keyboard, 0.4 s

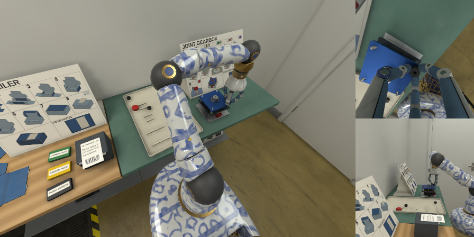R 258 512 502, 0 100 0, 48 0 -88, 18, tips 0 -17 147, 15 8 147, -14 9 146. Base. Camera 613, 0 80 60, 100 0 0

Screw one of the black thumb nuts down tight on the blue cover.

> e47 x15 thumb 0 -1 1 index -1 -1 -1 middle 1 0 -1
